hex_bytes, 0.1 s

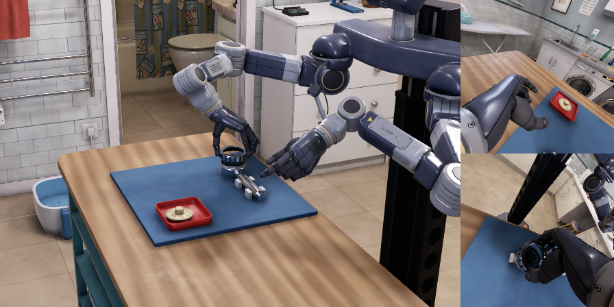R 11 736 1764, 0 100 0, 100 0 9, 69, tips 15 6 125, 21 91 125, 4 90 126, -12 86 122, -27 86 110. L 93 669 1506, -80 57 16, 21 1 98, 41, tips 15 -8 124, 16 -86 125, 7 -44 74, -10 -40 66, -21 -39 60. Base. Camera 817, 0 39 92, 100 -1 0

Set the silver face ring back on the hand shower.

7FF7FF83380B7F97376F880080080080080080080080080080080080080080080080080080080080080092D800800800800800800800800800800800800800800800800800800
